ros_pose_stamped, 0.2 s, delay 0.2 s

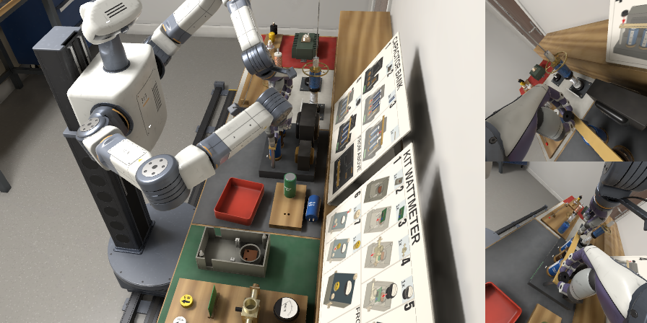R 523 -83 149, 1 -1 -100, -6 100 -1, 16, tips 15 31 124, 24 61 125, 6 61 126, -10 43 56, -22 42 51. L 524 121 146, 0 0 -100, -41 -91 0, 16, tips 15 -30 123, 23 -61 125, 6 -61 125, -10 -40 61, -21 -39 55. Base. Camera 673 -1025 986, -18 70 -69, 98 19 -7
right_pose: {position: {x: 0.5234, y: -0.0832, z: 0.1489}, orientation: {x: -0.029, y: 1.000, z: -0.003, w: 0.003}}
right_gripper: {position: 0.0156}
right_thumb: {thumb_x: 0.0148, thumb_y: 0.0308, thumb_z: 0.1243}
right_index: {index_x: 0.0237, index_y: 0.0612, index_z: 0.1248}
right_middle: {middle_x: 0.0060, middle_y: 0.0614, middle_z: 0.1256}
right_ring: {ring_x: -0.0098, ring_y: 0.0429, ring_z: 0.0557}
right_little: {little_x: -0.0219, little_y: 0.0418, little_z: 0.0509}
left_pose: {position: {x: 0.5240, y: 0.1205, z: 0.1463}, orientation: {x: 0.978, y: -0.208, z: 0.002, w: 0.001}}
left_gripper: {position: 0.0157}
left_thumb: {thumb_x: 0.0155, thumb_y: -0.0302, thumb_z: 0.1235}
left_index: {index_x: 0.0233, index_y: -0.0605, index_z: 0.1250}
left_middle: {middle_x: 0.0055, middle_y: -0.0612, middle_z: 0.1250}
left_ring: {ring_x: -0.0097, ring_y: -0.0404, ring_z: 0.0611}
left_little: {little_x: -0.0209, little_y: -0.0394, little_z: 0.0553}
base: {forward: 0.0000, left: 0.0000, turn_left: 0.000}

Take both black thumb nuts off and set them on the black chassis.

right_pose: {position: {x: 0.5240, y: -0.0824, z: 0.1485}, orientation: {x: -0.460, y: 0.888, z: -0.002, w: 0.004}}
right_gripper: {position: 0.0005}
right_thumb: {thumb_x: 0.0163, thumb_y: 0.0492, thumb_z: 0.1182}
right_index: {index_x: 0.0223, index_y: 0.0527, index_z: 0.1220}
right_middle: {middle_x: 0.0057, middle_y: 0.0524, middle_z: 0.1217}
right_ring: {ring_x: -0.0099, ring_y: 0.0432, ring_z: 0.0554}
right_little: {little_x: -0.0214, little_y: 0.0415, little_z: 0.0509}
left_pose: {position: {x: 0.5238, y: 0.1200, z: 0.1478}, orientation: {x: 0.976, y: 0.219, z: 0.003, w: 0.001}}
left_gripper: {position: 0.0009}
left_thumb: {thumb_x: 0.0166, thumb_y: -0.0443, thumb_z: 0.1195}
left_index: {index_x: 0.0222, index_y: -0.0532, index_z: 0.1227}
left_middle: {middle_x: 0.0054, middle_y: -0.0526, middle_z: 0.1214}
left_ring: {ring_x: -0.0097, ring_y: -0.0409, ring_z: 0.0576}
left_little: {little_x: -0.0209, little_y: -0.0399, little_z: 0.0530}
base: {forward: 0.0000, left: -0.0001, turn_left: 0.000}
